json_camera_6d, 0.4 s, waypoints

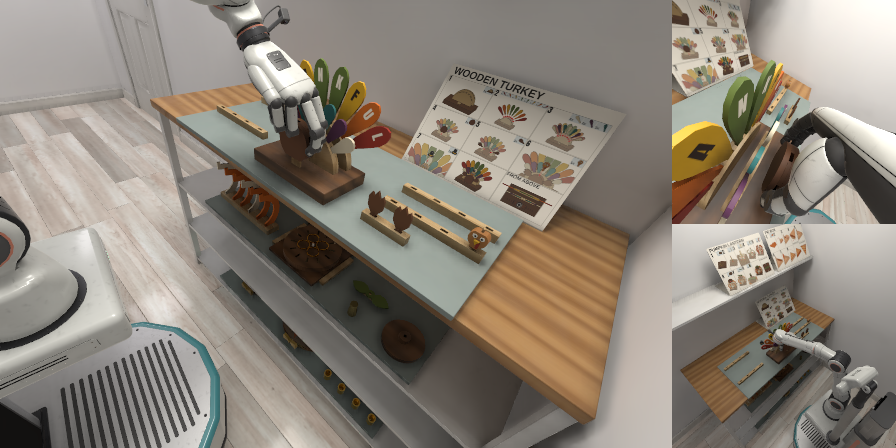R -89 -202 702, -2 68 73, 74 50 -45, 90, tips 24 10 177, 30 122 178, 6 121 178, -14 57 94, -31 56 85. Base. Camera 1297, 12 -75 -65
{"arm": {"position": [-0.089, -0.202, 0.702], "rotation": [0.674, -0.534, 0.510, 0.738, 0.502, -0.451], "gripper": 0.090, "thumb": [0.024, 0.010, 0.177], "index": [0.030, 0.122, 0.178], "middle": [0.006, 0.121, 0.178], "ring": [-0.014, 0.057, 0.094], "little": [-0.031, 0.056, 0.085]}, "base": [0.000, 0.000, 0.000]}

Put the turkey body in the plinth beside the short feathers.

{"arm": {"position": [-0.088, -0.197, 0.704], "rotation": [0.670, -0.528, 0.522, 0.742, 0.504, -0.443], "gripper": 0.076, "thumb": [0.024, 0.029, 0.177], "index": [0.030, 0.115, 0.178], "middle": [0.006, 0.111, 0.177], "ring": [-0.014, 0.057, 0.094], "little": [-0.030, 0.056, 0.085]}, "base": [0.000, 0.000, 0.000]}
